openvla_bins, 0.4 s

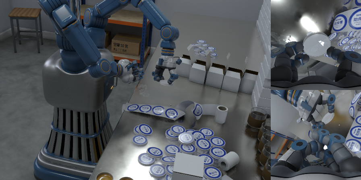R 12 -78 1419, 71 4 70, 21 94 -27, 0, tips 0 5 100, 20 1 107, -20 -4 103. L 138 -46 1480, -9 98 15, 61 18 -77, 44, tips 0 36 108, 17 -35 110, -17 -27 108. Camera 803, 6 -87 -49

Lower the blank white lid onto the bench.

173 111 174 205 99 202 0 128 128 128 128 128 128 128 128 128 122 87 179 146 81 145 65 128 128 128 128 128 128 128 128 128
